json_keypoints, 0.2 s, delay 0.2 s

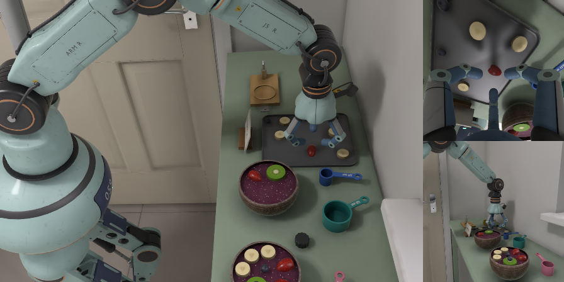R 583 6 900, 1 1 -100, -21 -98 -1, 42, tips 0 -29 132, 25 14 133, -25 14 132. Camera 389 -707 1641, -4 71 -70, 99 -5 -11
{"arm": {"points": [581.2, 4.3, 1019.6, 589.3, 35.6, 900.0, 576.2, -24.5, 899.2], "thumb": [0.0, -28.9, 132.3], "index": [25.1, 14.4, 132.5], "middle": [-24.6, 14.3, 132.1]}}

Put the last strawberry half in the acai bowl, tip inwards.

{"arm": {"points": [581.4, 5.1, 1010.5, 590.4, 35.4, 890.6, 574.1, -24.8, 890.4], "thumb": [0.0, -29.3, 131.9], "index": [25.4, 14.5, 132.6], "middle": [-24.8, 14.6, 132.2]}}
